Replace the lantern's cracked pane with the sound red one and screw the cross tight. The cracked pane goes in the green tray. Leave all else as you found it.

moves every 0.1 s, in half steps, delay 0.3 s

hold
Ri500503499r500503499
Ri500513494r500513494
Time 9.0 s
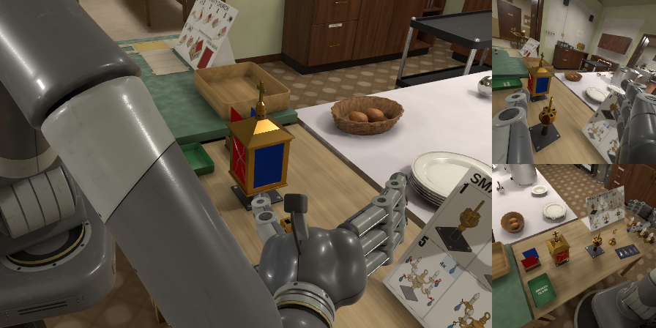C534 R528586353528509596594478474153t500408676i530590678m500590678r470590678e450518336

Ri500520490r500520490
Ri500527483r500527483
Ri500521485r500521485
Ri500514489r500514489
Ri500507494r500507494
hold
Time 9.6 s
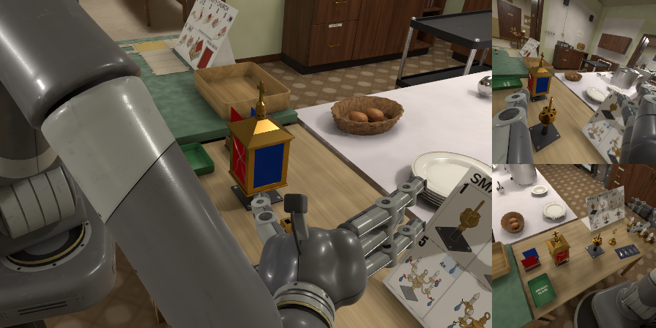C534 R528586353528509596594478474153t500407676i530615665m500590678r470615665e450518336

Rt500501500m500499500
R505498510496498505500t500509500m500491500
R512498524491494516500t500512500m500488500
R524496548485488531500t500511499m500489499
R534494570477486545500t500509499m500490499
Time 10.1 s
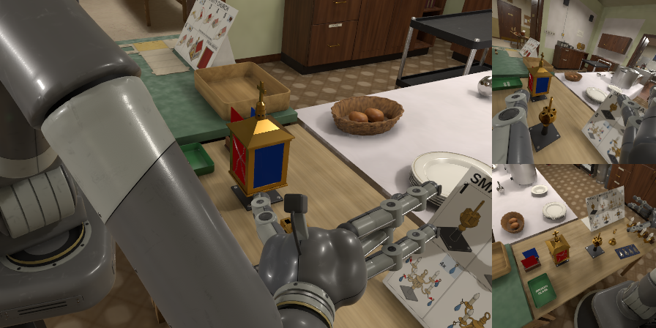C534 R528587353528509596594478475153t500408676i530625657m500589678r470625657e450518336

R537490588470488552500t500507500m500489500
R536488598466492555500t500507500m500488500
R531486601463496556500t500507500m500488500
R525484601460504551500t500507500m500488500
R521482602460510547500t500508500m500488500
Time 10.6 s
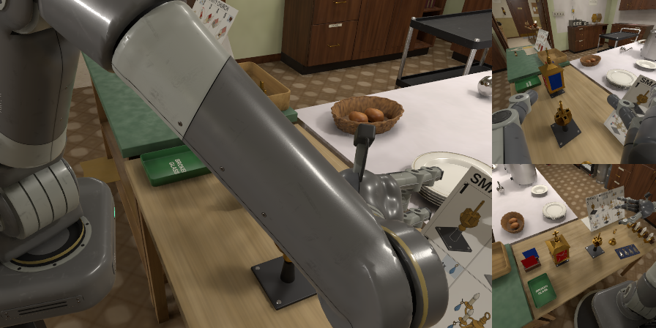C534 R536586370509535593598512486123t500424676i530625657m500570678r470625657e454515347

R510480603459518540500t500508499m500488500
R506480604460522536500t500509500m500488500
R497476603461526533500t500509500m500488500
R489478603463532529500t500510500m500488500
R483478603462534524500t500510500m500490500
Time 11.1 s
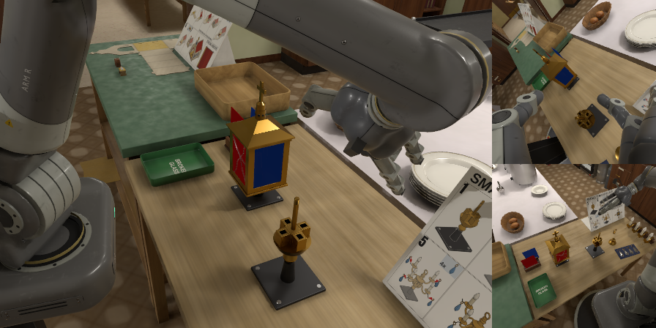C534 R541582398491567574582547467093t500435676i530625657m500551678r470625657e454511365

R474478599465538521500t500510500m500495500
R468478595468540518500t500510500m500497500
R461480591471542514500t500511500
R454482587474546511500t500512500
R449484583477546508500t500504499i500499501m500492498r500499501
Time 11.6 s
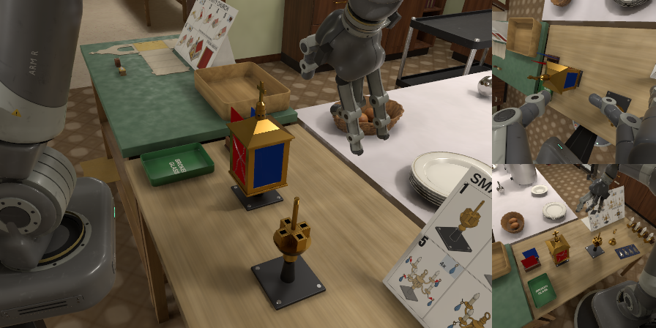C534 R537576426491586550552547428066t500448676i530625657m500537678r470625657e447508377

R442486577478548504500t500502500i500501500m500499500r500501500
R438490572480550503500t500505499i500500501m500495499r500500501
R433490566483550501500t500501500m500503501
R431494559486550498500t500503500m500498500
R426500554488552497500t500502501i500501499m500503501r500501499
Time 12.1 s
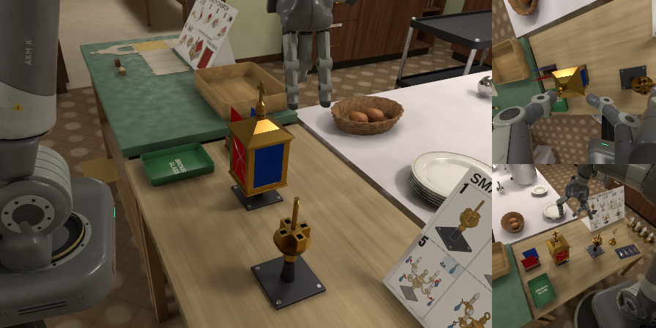C534 R523572448500595530510529405052t500458676i530625656m500533677r470625656e436506383

R434500541493544496500t500502500
R452500528495532496500
R475502514499518498500t500501500
R490502505m500501500
R498500501500502500500
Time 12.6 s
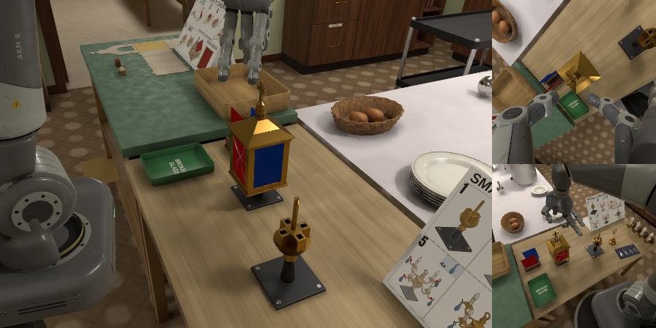C534 R505571462513598516468520407050t500461676i530624657m500534678r470624657e426504382

hold
hold
R502502501499500502500
R510516503496506507500
R520532510490512512500
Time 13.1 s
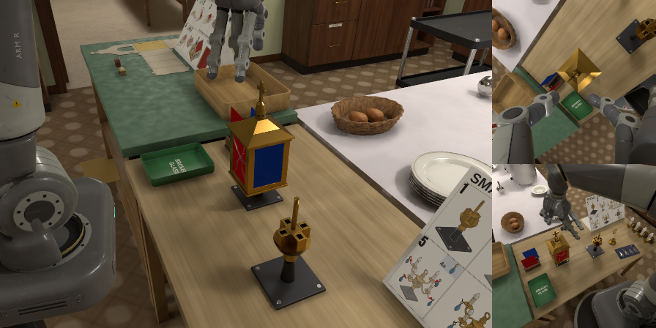C534 R503572464515598515462520409050t500462676i530625657m500535678r470625657e424504382

R529552517484520518500
R530564517484524520500
R523568513487522515500
R513566506491520508500
R504562501498518501500
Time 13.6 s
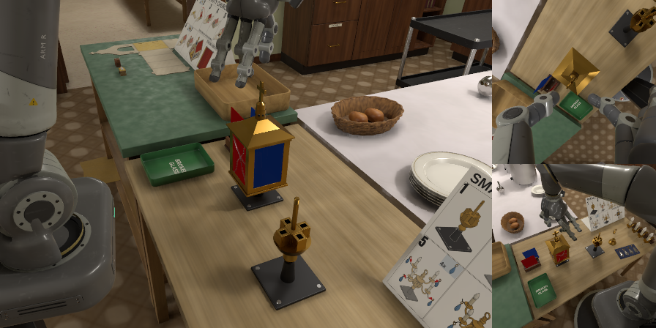C534 R507580466505600505451507413050t500462676i530625657m500535678r470625657e434506389

R500560500500514500500
R498548499500510500500
R500536500
R500526500
R498520499
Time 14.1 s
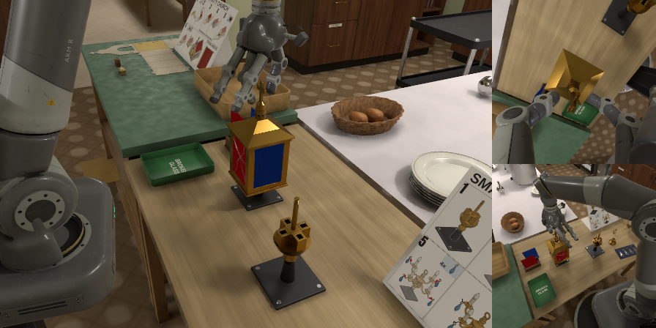C534 R510598467499600500436499423050t500462676i530625657m500535678r470625657e443510397

R500512500
hold
hold
hold
R500498500500502500500t500505500m500495500
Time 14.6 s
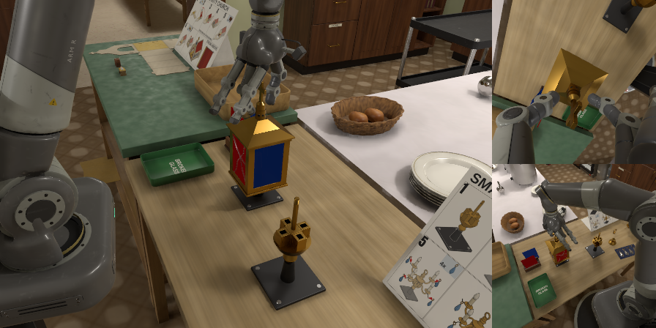C534 R510604467500600500436499423050t500462676i530625657m500535678r470625657e444510398

hold
Rt500505500m500495500
Rt500505500m500495500
Rt500505500m500495500
Rt500505500m500495500
Rt500505500m500495500
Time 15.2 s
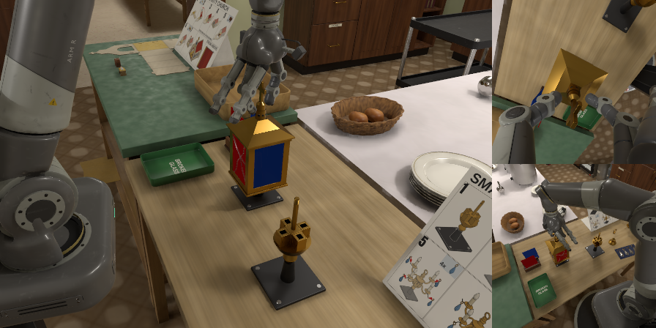C534 R510604467500600500435500424040t500467676i530625657m500530678r470625657e444510398

Rt500505500m500495500
Rt500505500m500495500
Rt500505500m500495500
Rt500505500m500495500
Rt500505500m500495500
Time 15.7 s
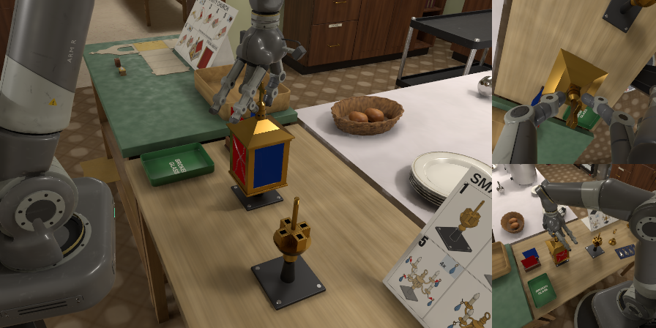C534 R510604467500600500435500424025t500474676i530625657m500523678r470625657e444510398

Rt500506498i500499501m500491496r500499501
Rt500517493i500494505m500474488r500494505
Rt500527486i500493506m500459476r500493506
Rt500529485i500492506m500457474r500492506
R501500498500482500500t500529485i500492506m500456474r500492506
R501498498500450500500t500529486i500492506r500492506
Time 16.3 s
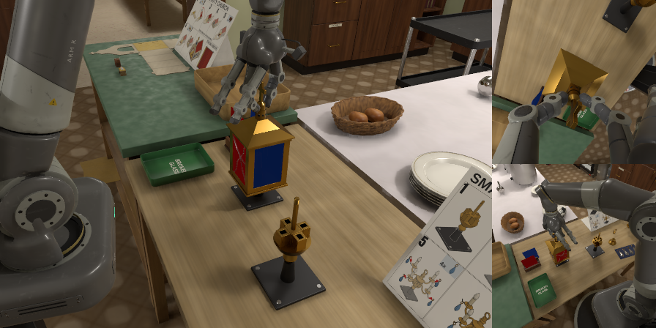C534 R510604467500600500435499424016t500479676i530621660m500518678r470621660e444510398

R501498498502424499500i500492505r500492505
R501498498502410499500i500492505r500492505
R501498498500402500500i500492505r500492505
R502498499500400500500i500492505r500492505
R502498499502402501500i500492505r500492505
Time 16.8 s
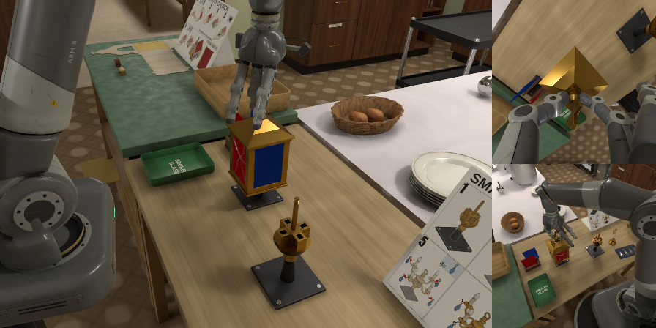C534 R510604467500600500473500404015t500480675i530609669m500518677r470609669e445510397

R502498499502402501500
R502498499500400500500
R502498499501400498500
R502498499502402501500e512502487
R502498501502402501500
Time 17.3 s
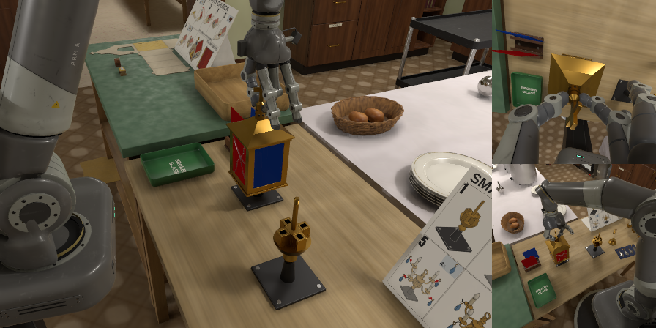C534 R510604467500600500563500423015t500480675i530599675m500518677r470599675e446511396

R502498501500400500500
R502498501500400500500
R502498501500402500500
R502498501500402500500
R500498500500400500500
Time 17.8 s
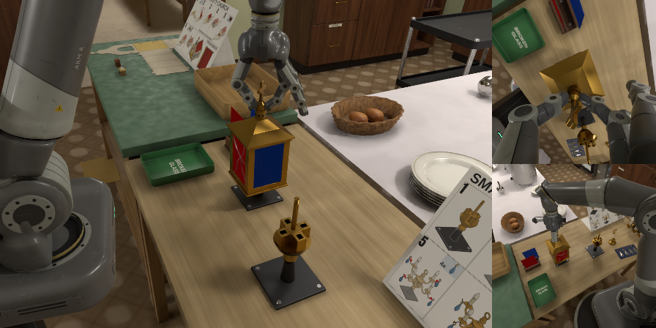C534 R510604467500600500600500508015t500479675i530598676m500518677r470598676e449511393

R500498500499400502500
R500498500499400502500
R500498500500400500500
R500498500500402500500
R500498500500402500500e518504488
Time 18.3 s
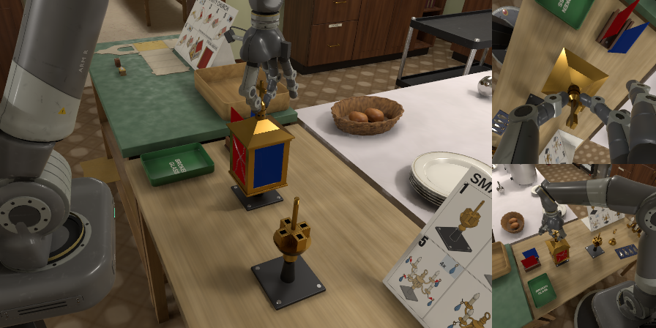C534 R510604468500600500551500586015t500479675i530598676m500518677r470598676e451511392

R500498500500400500500
R498498499500400500500
R498498499500402500500
R498498499500402500500
R498498499498404499500
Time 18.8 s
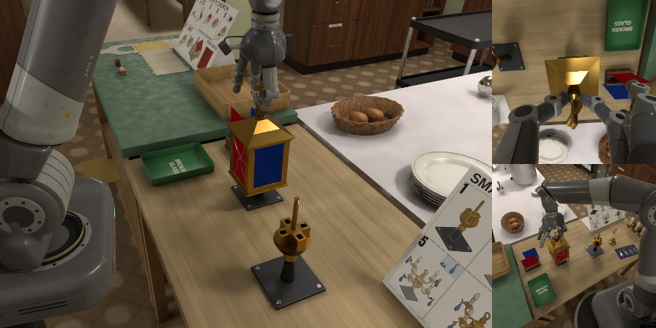C534 R510604468500600501459500591015t500480675i530598676m500518677r470598676e454512388

R498498499498412499500
R498498499500434500500
R499498498500466500500
hold
hold
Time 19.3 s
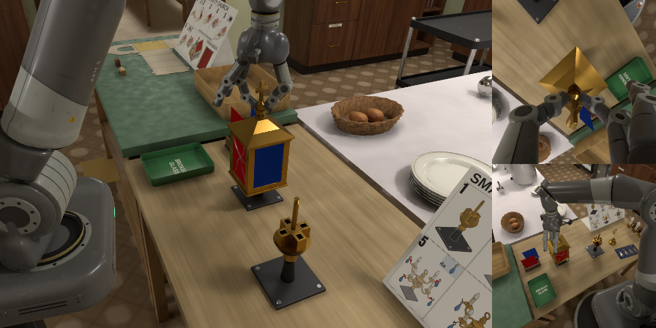C534 R510603468500600500403500526015t500479675i530598676m500518677r470598676e458513386

Rt500525488m500462479
Rt500511496m500483493
Rt500499500m500500501
Rt500498500m500502500
Rt500497500m500502500
R500500500t500497499m500503499
Rt500496500i500511494m500505500r500511494
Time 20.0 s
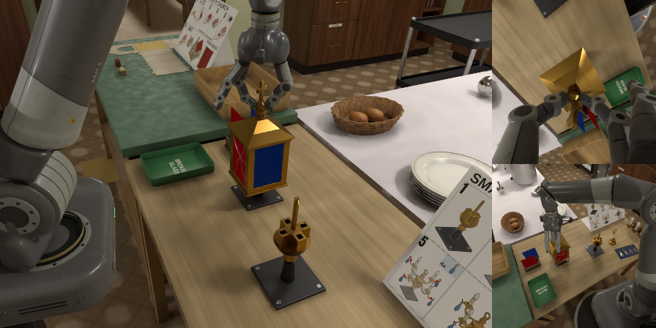C534 R510603468500600500401500517017t500478676i530598676m500519678r470598676e459514385

Ri500516491r500519488
R500500500500502500500i500515491r500519487
R500500500500528500500i500511492r500515489
R500500500500558500500i500507494r500509492
R500500500500580500500i500506495r500506495
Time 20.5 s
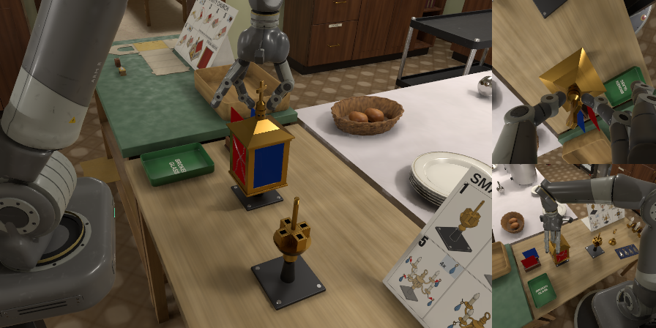C534 R510603467500600500401500517027t500474675i530607671m500524678r470608670e458514386

R500500500500594500500i500506495
R500498500500600500500i500505496
R500498500500598500500i500505496
R502500501500598500500i500505496
R502500501500600500500i500505496e494498505
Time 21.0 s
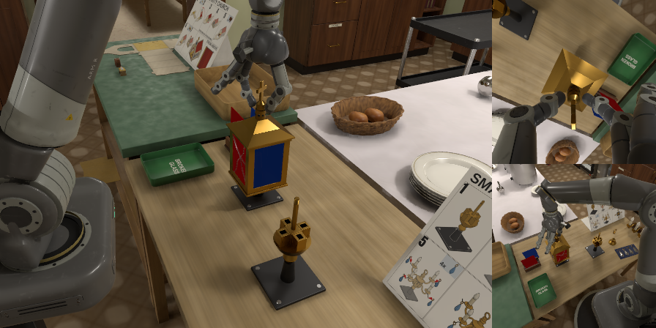C534 R510604468500600500427500569029t500473676i530617664m500525678r470624657e456513388

R500498500500600500500i500504496
R501498498500598500500i500503497
R500500500500598500500
R500500500500600500500
R501500498500598500500
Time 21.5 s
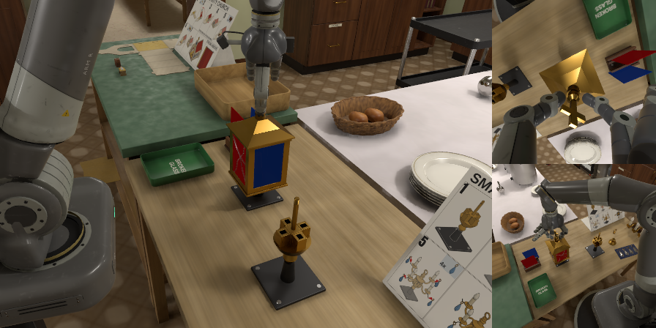C534 R510603468500600500515500599029t500473676i530622659m500525678r470624657e453512390

R501498498500598500500
R500498500500600500500
R500500500500600500500
R500500500500598500500
R501500498500598500500
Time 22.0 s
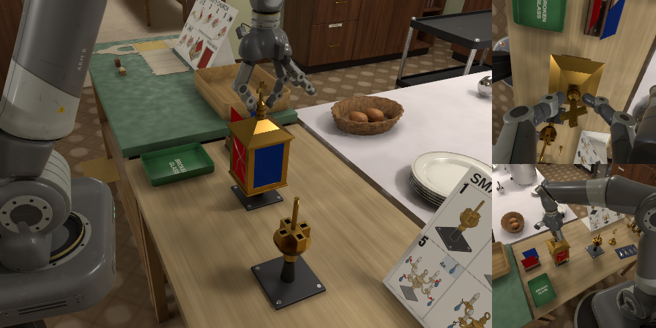C534 R510603467500600500590500544029t500473676i530624657m500525678r470624657e450511393

R499500498500598500500
R498500499500598500500
R500500500500598500500
R500500500500600500500r500500499
R498500499500600500500
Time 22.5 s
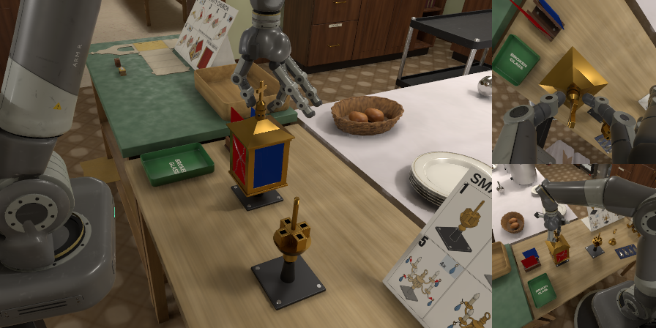C534 R510603467500600500588500452029t500473676i530624657m500525678r470624657e447511395

R498498499498598499500r500501499
R500498500498598499500
R500500500500598500500
R500500500500594500500
R500500500500584500500e498500499
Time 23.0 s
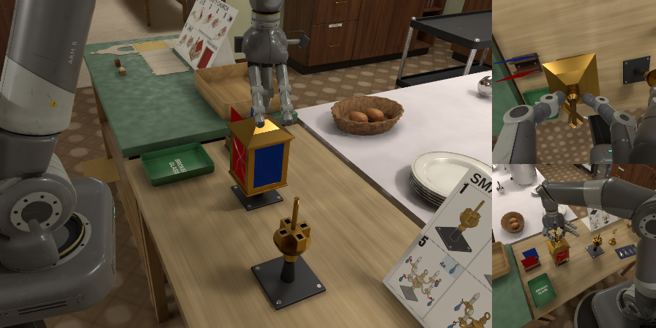C534 R510603467500600500520500402029t500473676i530624657m500525678r470624657e445510397

R500500500500556500500
R501500498500522500500
R500498500500504500500
hold
R500500500m500499500
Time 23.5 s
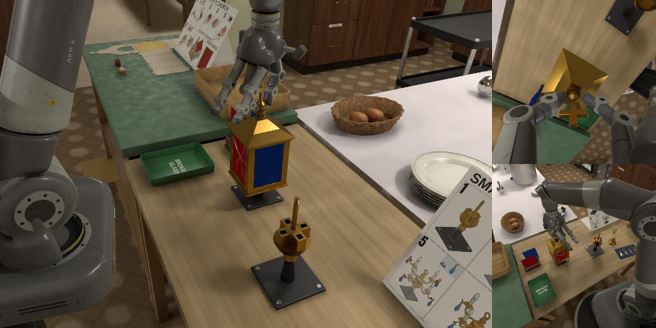C534 R510603467500600500436500423029t500473676i530624657m500525678r470625657e444510397

Rt500504500m500495500
hold
Rt500504500m500495500
Rt500504500m500495500
Rt500501500m500499500
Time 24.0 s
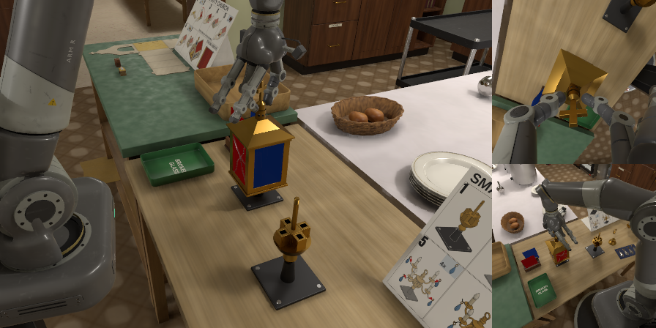C534 R510603467500600500435500424025t500474676i530624657m500522678r470625657e444510398

Rt500512496i500496503m500482493r500496503
Rt500523490i500493506m500466482r500493506
Rt500530486i500492506m500456474r500493506
R500500500500480500500t500528486i500492506m500458475r500492506
R500498500501448498500t500529486i500492506m500457475r500492506
R500498500501422498500i500492505r500492506
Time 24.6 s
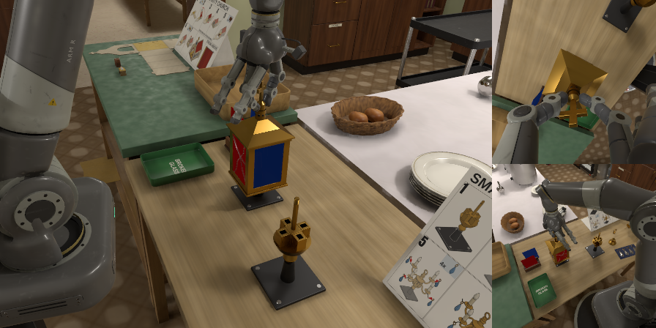C534 R510603467500600500435500424016t500478675i530620661m500518677r470620661e444510398

R500498500500408500500i500492505r500492505
R500498500500402500500i500492505r500492505
R500498500500400500500i500492505r500492505
R500498500500400500500i500492505r500492505
R500498500500402500500i500491504
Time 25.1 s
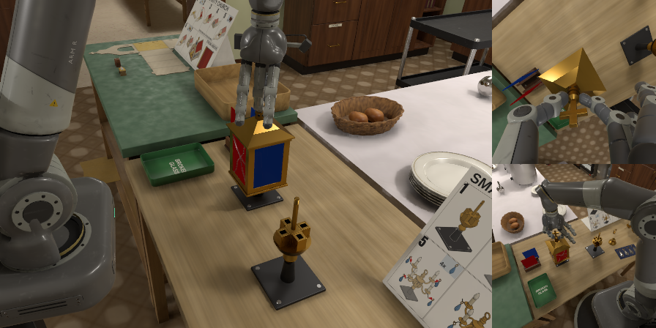C534 R510603467500600500493500400016t500479675i530607669m500518677r470608670e445510397

R500498500502402501500
R500498500502400501500
R500498500500400500500
R502500501500400500500
R500500500500402500500
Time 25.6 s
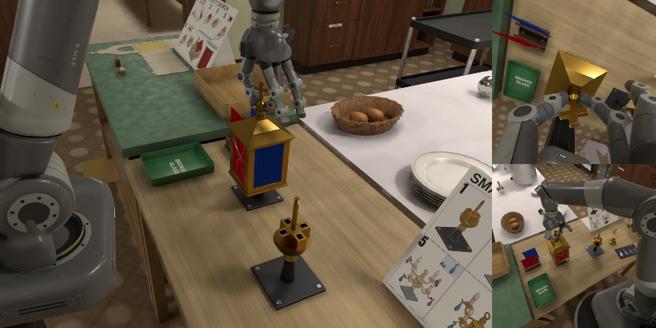C534 R510603467500600500578500437016t500479675i530595676m500518677r470599675e447510395

R500498500500402500500e515504490
R500498500499400502500
R500500500499400502500
R500500500500402500500
R500500500500402500500
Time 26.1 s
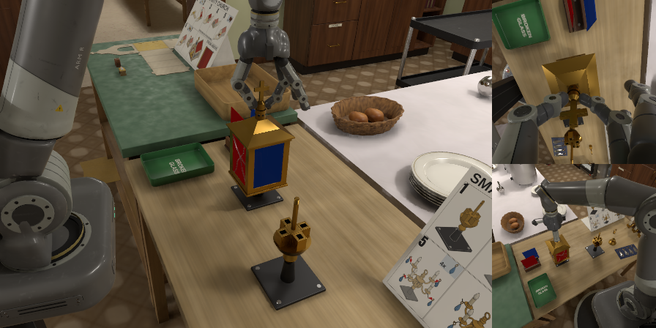C534 R510603468501600500596499528015t500479675i530595676m500518677r470599675e449511393

R500500500500400500500
R500500500500400500500
R500500500499402502500
R500500500498402501500
R500500500498402499500
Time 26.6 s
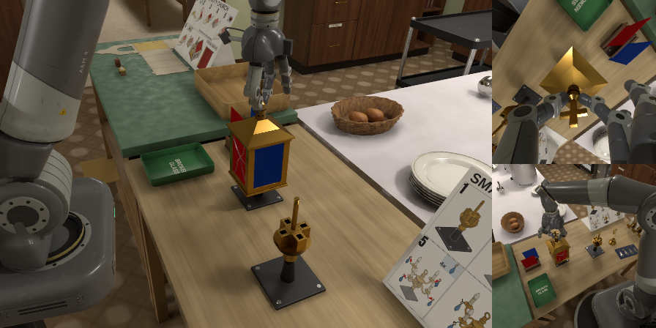C534 R510603468501600500532499595015t500479675i530595676m500517677r470599675e452511391

R500500500500400500500
R500500500500400500500
R500500500500400500500e517504486
R498500499500406500500
R500500500500414500500
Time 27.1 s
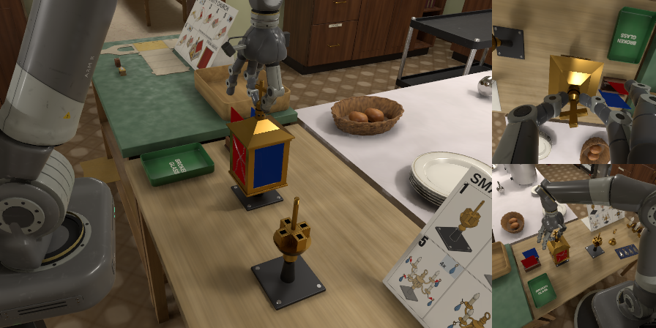C534 R510603468500600500440500580015t500479675i530595676m500518677r470599675e455512389

R500500500500436500500
R500500500500470500500
hold
hold
Rt500523490m500465482
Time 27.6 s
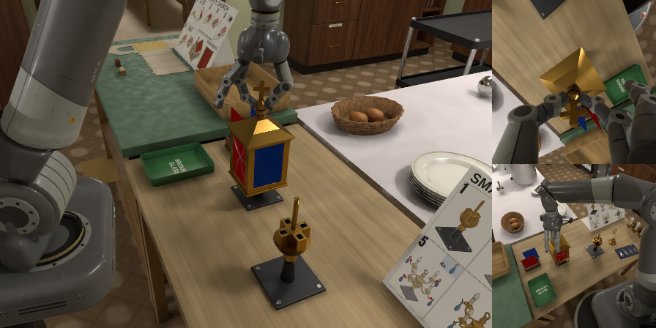C534 R510603467500600500402500518015t500479675i530595676m500518677r470599675e458513385

Rt500509497m500485495
Rt500499500m500501500
Rt500498500m500502500
Rt500497500m500502500
Rt500497500m500503500
Rt500497500i500502499m500503500r500502499
Ri500507497m500503500r500506497
Ri500518490m500503500r500514491
Ri500520488r500513491
R500500500500504500500t500499500i500519488r500512491
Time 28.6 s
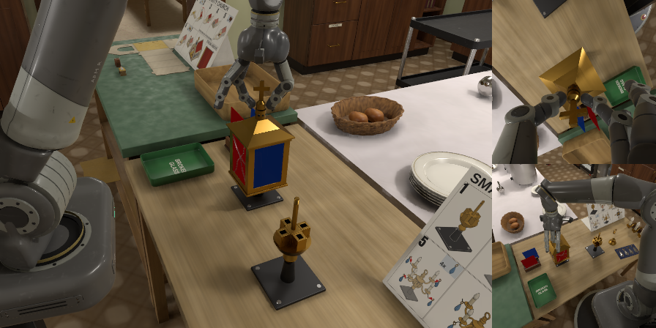C534 R510603468500600500401500517024t500475675i530595676m500522678r470599675e458513385

R500500500500530500500i500513491r500513490
R500500500500560500500i500508494r500511492
R500500500500582500500
R500500500500594500500
R500498500500598500500i500501499r500501499
